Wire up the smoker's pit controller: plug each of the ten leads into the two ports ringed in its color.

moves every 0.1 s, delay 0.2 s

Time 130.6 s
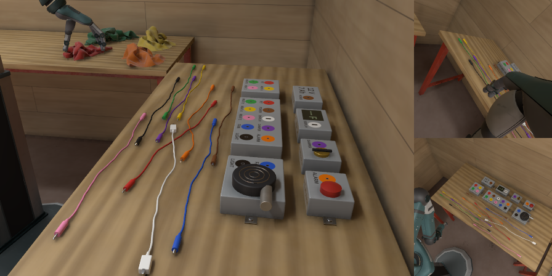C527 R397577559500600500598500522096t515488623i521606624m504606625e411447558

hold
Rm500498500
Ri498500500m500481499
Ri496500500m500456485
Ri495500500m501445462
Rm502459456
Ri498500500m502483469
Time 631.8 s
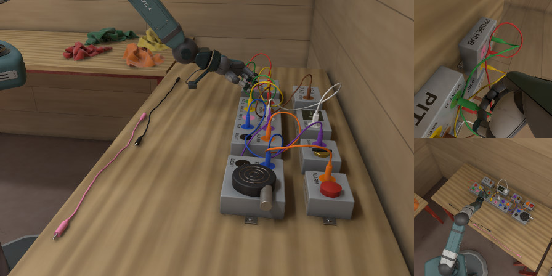C527 R535597519574547451555500583000t517538606i520551608m506543569e423505512

R499509499m500500497
R501508499
R500508499m500501498
R499509500
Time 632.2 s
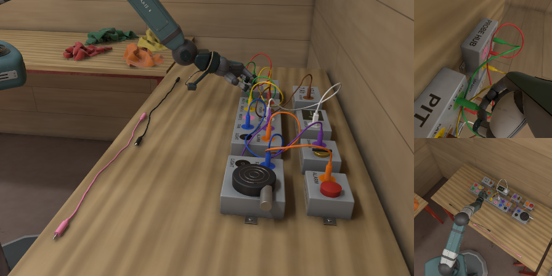C527 R535599519574547451555500583000t517538606i520552608m507543565e423506512

hold
R499510499
hold
hold
R499510499
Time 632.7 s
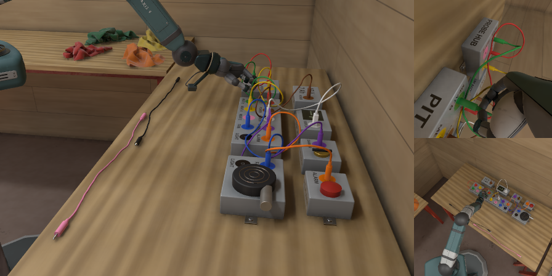C527 R535599519574547451555499583000t516538605i520552608m506544563e423506512

hold
R498511499
hold
hold
R499511499
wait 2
R499506499
R499502500t504513493m500501499
R500502500t504508496i502492494m500500502
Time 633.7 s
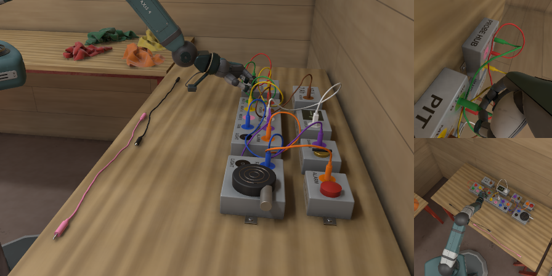C527 R535599519574547451555499583000t515538605i520552608m506544563e423506512

Rt503499500i500504498m500499507
Rt503492501i499512499m500497508
Rt502491501i498513500m500499508
R500501500t501492501i498510501
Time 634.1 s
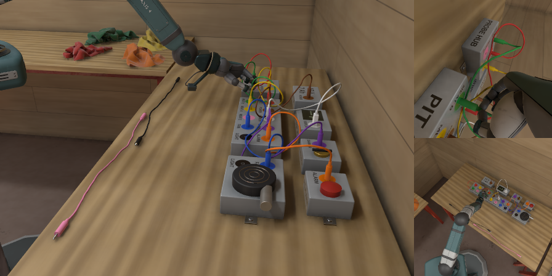C527 R535599519574547451555500583000t516536606i519554607m507544567e423506512

Rt500497501i499504501
Rm500501501
Rt500501500i500499500
Ri500499500
hold
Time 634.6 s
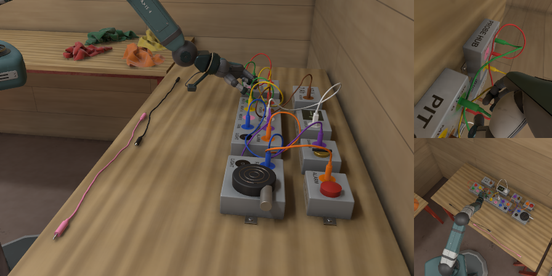C527 R535599519573547451555500583011t518529607i517566608m507543574e423506512

hold
R495496503500499500500
R490490507
R484482510500498500500
R477477510500498500500
R464477505t500504498i501496498m500500499
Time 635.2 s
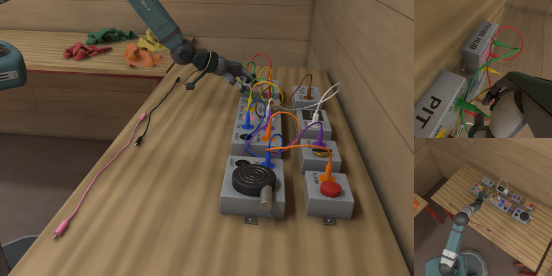C527 R533598520574547452555500584010t518529607i517565608m507544574e422503513

R452480500500499500500t500501500i500499500m500500501
R441483495t500505498i501495498m500500499
R435487491502501502500t500499501i500500501m500500501
R437495481507506506500
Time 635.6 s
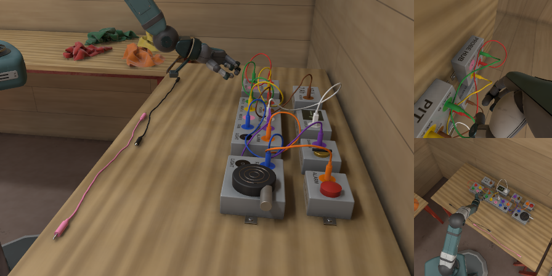C527 R518588523575547454552500585007t518531606i518563607m507544573e413490513

R443505471512511511500t500498501
R452513463517516514500
R458517459519520515500
R461519458520522515500
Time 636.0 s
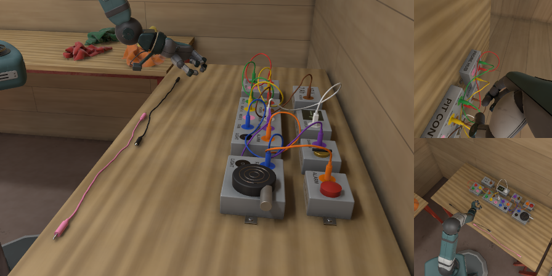C527 R492586516568557454558496581007t518531607i518563608m507544574e400476510

R462519458519524514500
R460519457518525513500
R459519457517526512500
R461519458516526510500
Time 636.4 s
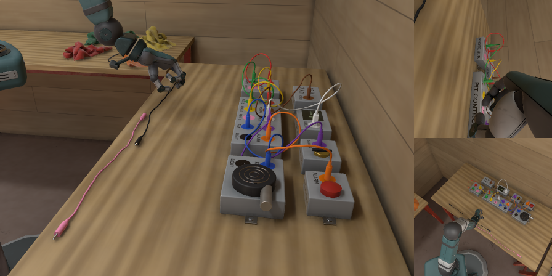C527 R474595500540581457581491558007t518531606i518563608m507544574e395472503

R463518460514525509500
R468515466512522507500
R474512472509518505500
R480510478507514504500
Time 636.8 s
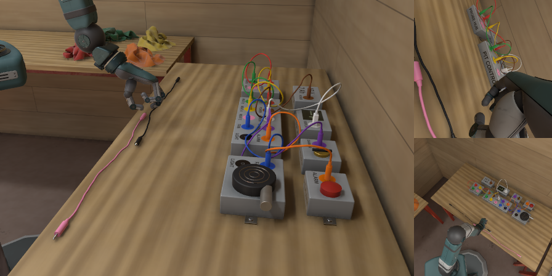C527 R457603484512594469597495523007t518531606i518563608m507544574e393471495

R486507483505511503500
R492503490503506502500
hold
hold
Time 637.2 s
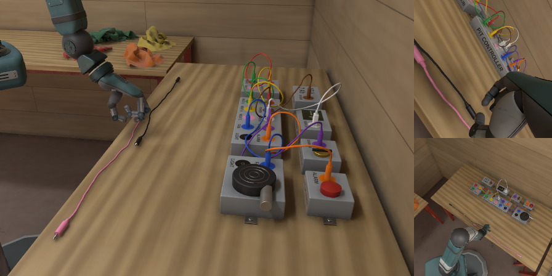C527 R447608475501598479600499500007t518531606i518563608m507544574e393471490

hold
hold
hold
R505506499
R510513497
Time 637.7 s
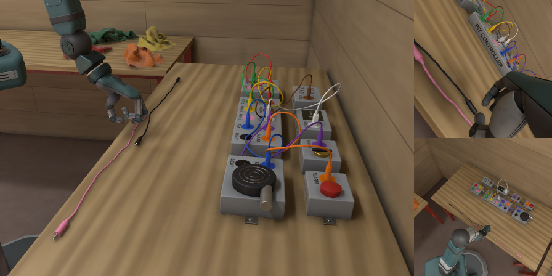C527 R447608474500598479600500498007t518531606i518563608m507544574e392471489

R515518496
R516521496
R511522498
R505519499
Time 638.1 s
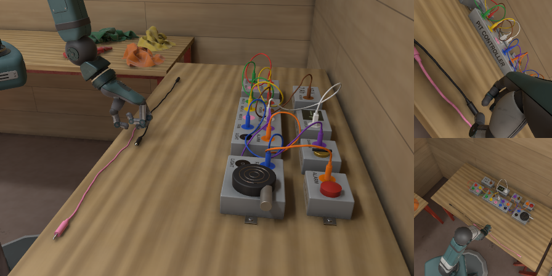C527 R450612473499598479600500499007t518531606i518563608m507544574e398475488

R502514500
R501509500t500504500i500496500
R500505500t500503499i500498499m500500499
Rt501505498i501495498m500500497
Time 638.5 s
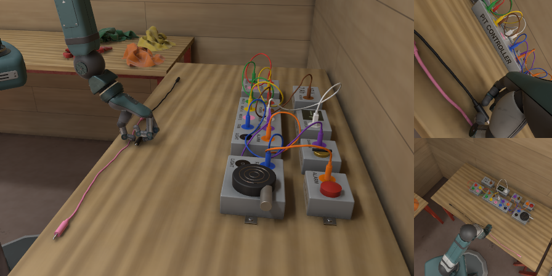C527 R453620473499598479600500499007t518531606i518563608m507544574e405482486

Rt501508496i501493497
R499502500499499500500m500500497
R499501501496495499500t501507497i501495498m500500497
R500501501492490498500t501506498m500500497
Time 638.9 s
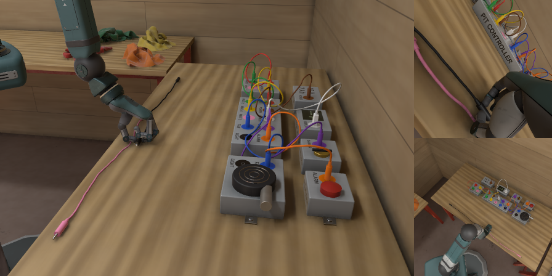C527 R454621473500598479600500499001t518535605i519558606m507544572e406483486

R500501501487486496500i501494498m500500497
R499502501484484495500t500506497m500500497
R499502500482482495500m500500497
R499502500480482495500
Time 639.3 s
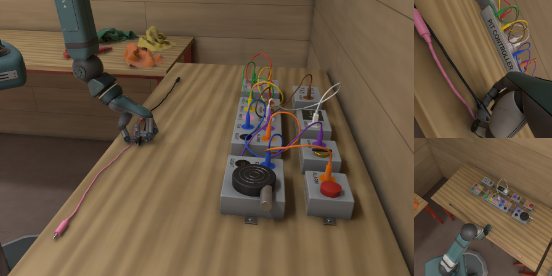C527 R454621472506595469599497511000t518536605i519558606m507544568e407484486

R499502501479482495500t500506498m500500497
R499502501480484495500
R499502501483487495500m500501498
R500502500486490496500
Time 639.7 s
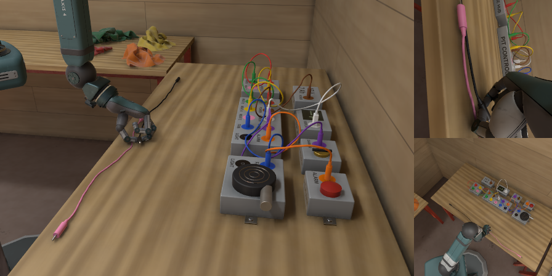C527 R454620472524582448593496537000t518537604i518558606m507544565e410488487

R500501500492494498500i501493497
R500499500
R500495499t501507497
R499489499t500506498i501494498
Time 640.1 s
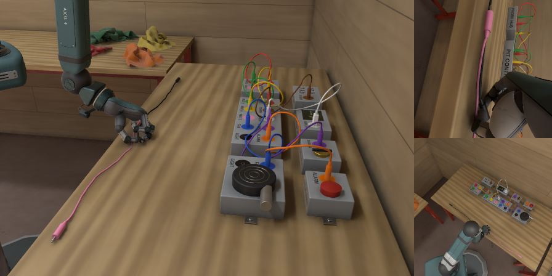C527 R455620472536570438586500550000t518536605i518559607m507545563e414492487

R499484500t500503499i500496499
R500481500t500502499i500497499
R500487500
hold
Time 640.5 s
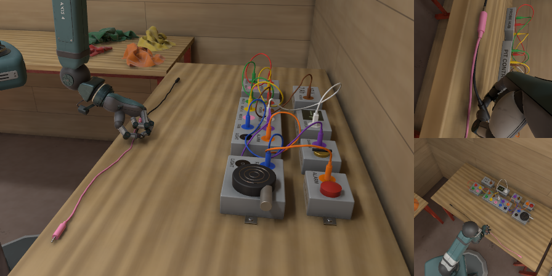C527 R455616472537569438586500551000t518536605i518558607m507545563e411488488

hold
hold
R511497498503503499500
R524495496508506497500
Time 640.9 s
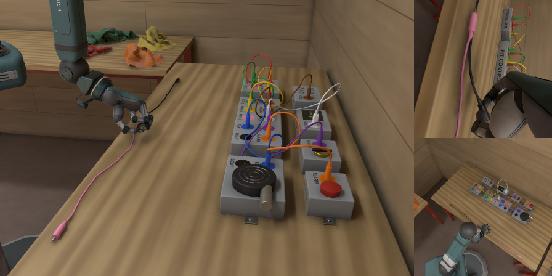C527 R455612472537569438586500551001t518536605i518558607m507545563e408485488

R537492494512509495500
R547490492516511494500
R557487490520514492500
R561486489522515491500t501504498i501496498
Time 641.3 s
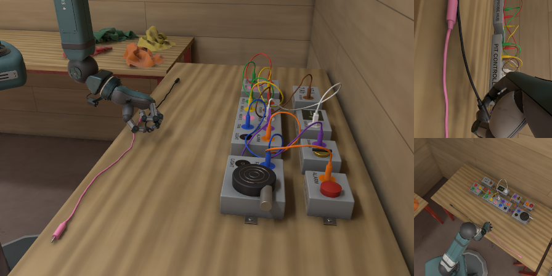C527 R463611471535574443590492544001t518536605i518558607m507545563e408484488

R557486489523516490500t501505498i501495498
R548488491524516490500t501506497i501494497
R538488492525516489500t500507497i501494497
R529490493525516489500i501493497
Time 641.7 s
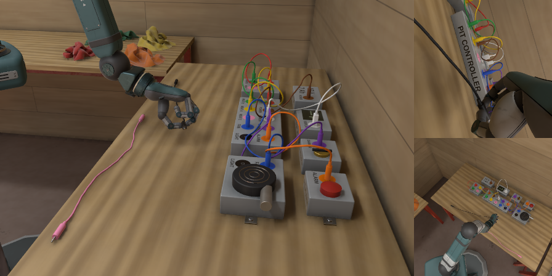C527 R488606467534585460594471518001t518536605i519558607m507545563e409486487

R525491493524515489500t501507497
R524491493525515489500t501508497i501493496
R523492492525515488500
R522492490525515488500
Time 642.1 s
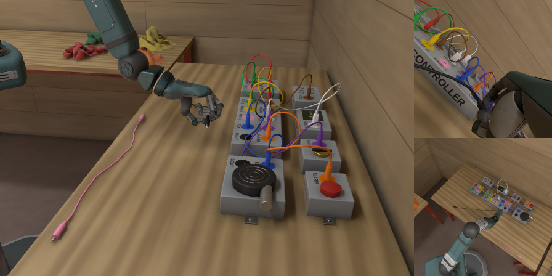C527 R502602464541590484589457483000t517536605i518558607m507545563e412490485

R521493490525514489500
R521492490526514488500
R520493489526513488500
R520494488525513488500
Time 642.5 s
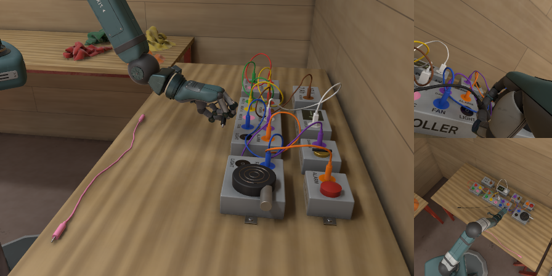C527 R512598461554584507574457449000t517537606i518558607m507545563e414494483

R520495488526512488500
R519495488526512488500
R516496489523510489500
R513497491519508490500
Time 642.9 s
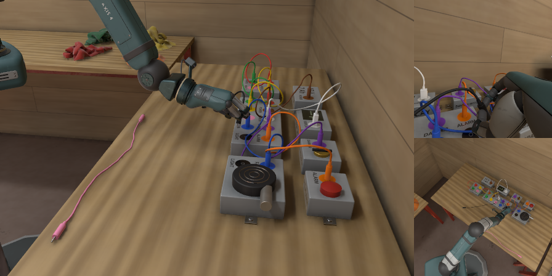C527 R522595458570567524555471422000t517537606i518558607m507545563e417499481

R510498493515506492500t501506497i501494497
R507499495510504495500t501504498i501496498
R503499497505502497500t501503499i501497499
hold
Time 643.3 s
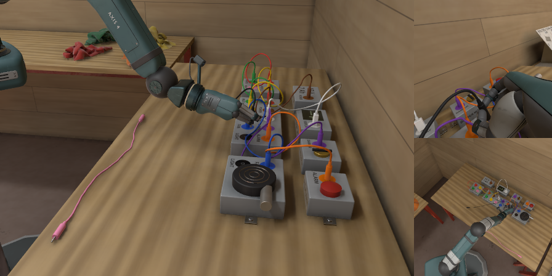C527 R528593455581548532542489410000t517536606i518558607m507545563e419505480

hold
hold
hold
hold
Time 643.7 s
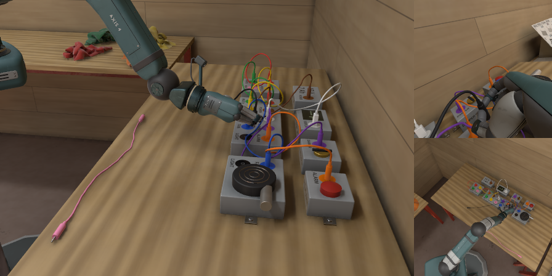C527 R529592454583545532540492409001t517536606i519558608m507545563e420506479

R498502505502500500500
R495506511504500500500
R493510517506500500500
R492514518506500501500
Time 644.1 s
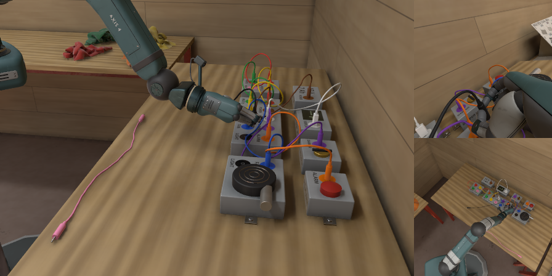C527 R528593455583544533540494408001t517536606i519558608m507545563e420505479

R494517513504500501500
R498516506
R500512502
R500508501500500500500
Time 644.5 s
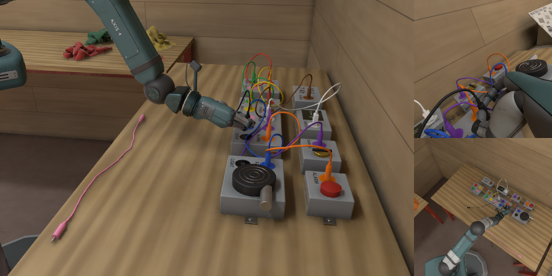C527 R525599461583542537540501408001t517536606i519558608m507545563e421507481

R500505501
R500504500
R500504500
R499504500
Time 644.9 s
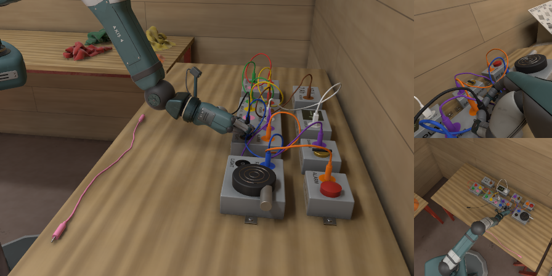C527 R526602461583542537540501409001t518536606i519558608m507545563e422510481

R499503500
hold
Rt501504498i500496498
Rt501505497i500495497
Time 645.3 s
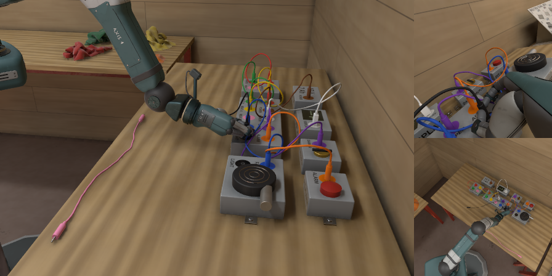C527 R525603461583542537540500409001t518536606i519558608m507545563e423511481

Rt501507496i501493496
R500503500t501511494i502490494
R500505501t502513493i503487493
R499506501
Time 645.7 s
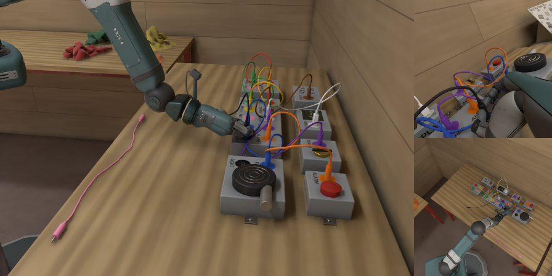C527 R526604461583542537540500408000t518536605i518558607m507545563e423511481

R499506501
R499506500
R499506500t501512494
R499506501
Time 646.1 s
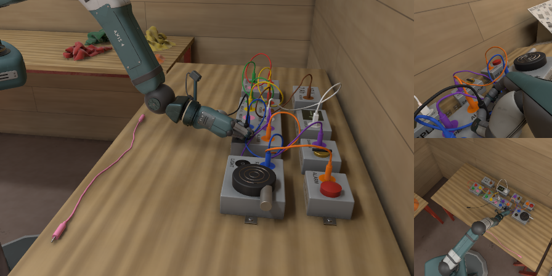C527 R526605461583542537540500409000t519537605i518558607m507545563e423512481

R500506502
R499506502
R498507501
hold
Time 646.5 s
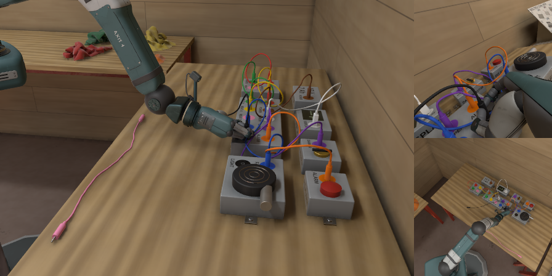C527 R526605461583542537540500409000t519537605i519558607m507545563e423512481

hold
hold
R499503501
R500501500t500509496i502490494
R500501500t500503499i501496498
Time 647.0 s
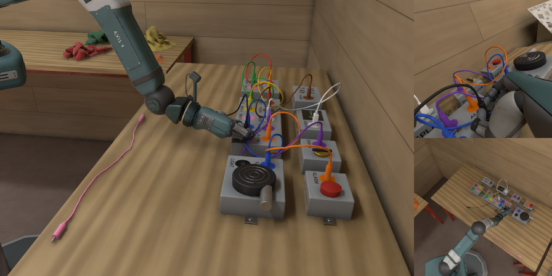C527 R525605461583542537540500409000t519537605i519558607m507545563e423512481

Rt500499500i500501500
Rt500497500i499503500
Rt500495500i499505500
Rt499493501i499506499m500499505
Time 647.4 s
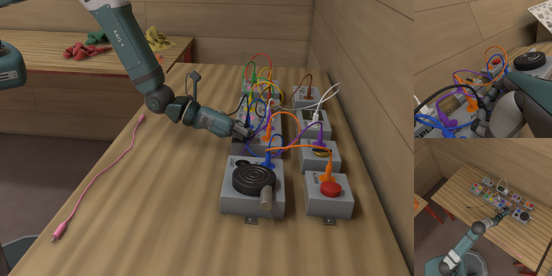C527 R525605461583542537540500409000t519536605i519559608m507545563e423512481

Rt499495501i499504500m500498507
R500499500m500498507
Rm499500506
R500497500
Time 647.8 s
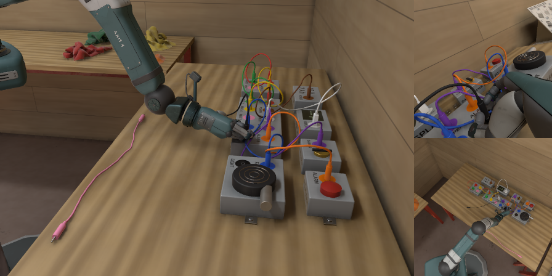C527 R525605461583542537540501409009t519530606i518565607m507543567e423512481

R500495500t499500500m500501503
hold
hold
hold
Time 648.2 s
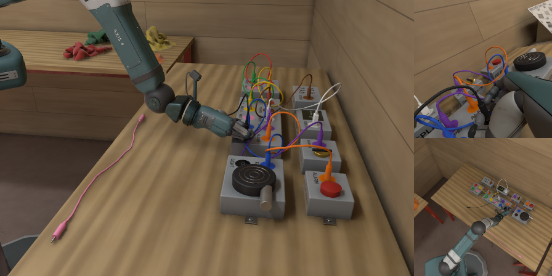C527 R525604461583542537540501408010t518529606i517565608m506543573e423511481

R500497499
R500493498499500502500
R499490497498500503500
R499489497498500503500
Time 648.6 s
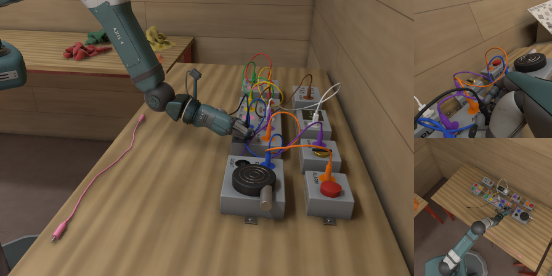C527 R525603461583543537540500408010t517529606i517565608m506543574e422510481

R500491498499500502500
R500494499499500502500
R500496499
hold
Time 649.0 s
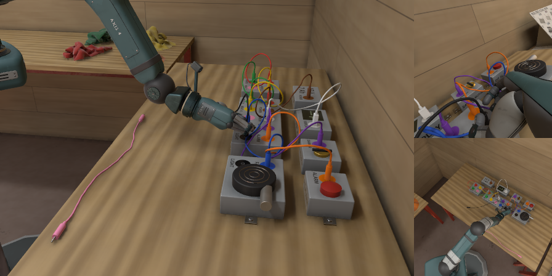C527 R525599460581547536541500409010t517529606i517565608m506543574e421506481

hold
Rt500504500i500495500
hold
Ri501495500
Rt500502500i501495500
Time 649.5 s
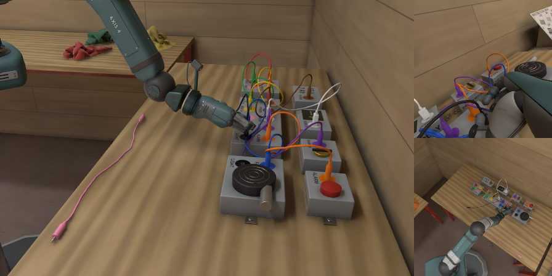C527 R525599460580547536541500409009t517530606i518565608m506543574e420505481

Ri501495500
Rt500502500i500495500
Rt500503500i500495500
Ri500495500
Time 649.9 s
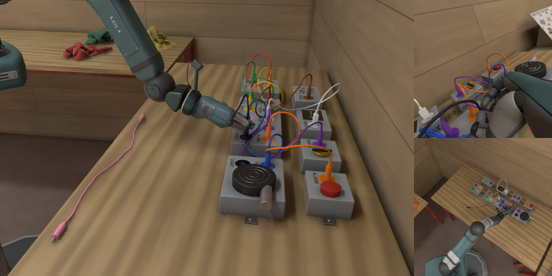C527 R525599460580547536541500409002t517534606i519558608m507543574e420505481

Rt500503500
Rt500501499i500497498
Rt501508496i502492495m500500498
Rt502513492i503487491m500500497
